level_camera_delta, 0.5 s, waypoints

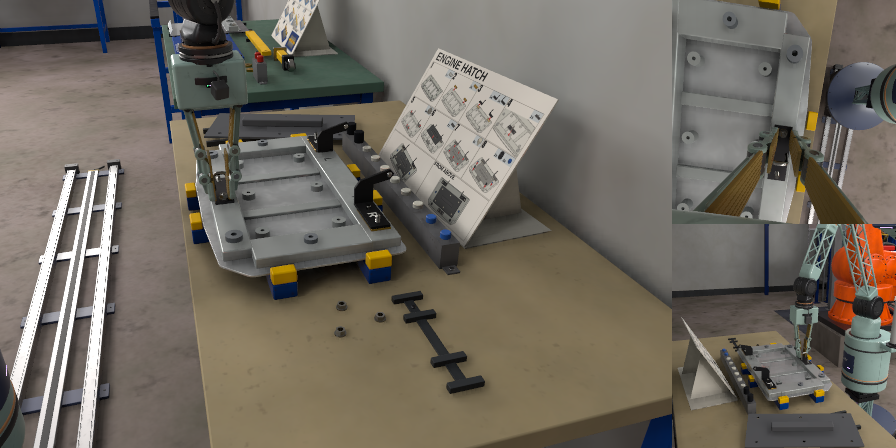R -218 470 1005, 0 100 0, -96 0 -28, 23. Camera 558, 0 48 88, 100 0 0

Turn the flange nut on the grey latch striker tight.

R505500504501500501499
